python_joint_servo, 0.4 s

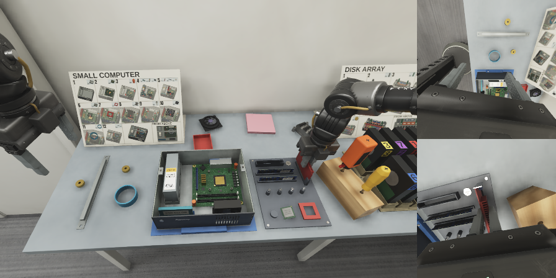R joints 95 41 -123 87 -60 6 -43, 547 -379 55, 0 0 -100, -1 -100 0, 12. L joints 134 44 -122 125 -73 26 -117, 430 311 307, 0 0 -100, 97 -23 0, 87. Torso joints 781. Base. Head -3 47. Camera 130 -4 651, 68 -4 -73, -5 -100 0
right.servo_j([1.664, 0.720, -2.152, 1.518, -1.055, 0.099, -0.759])
right.gripper.move(0.012)
left.servo_j([2.345, 0.771, -2.124, 2.184, -1.281, 0.447, -2.048])
left.gripper.move(0.087)
torso.move(0.781)
base.move(0.000, 0.000, 0.000)
head.move(-0.051, 0.819)

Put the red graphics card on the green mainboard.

right.servo_j([1.703, 0.732, -2.143, 1.547, -1.092, 0.108, -0.746])
right.gripper.move(0.000)
left.servo_j([2.347, 0.772, -2.123, 2.187, -1.281, 0.447, -2.045])
head.move(-0.049, 0.821)
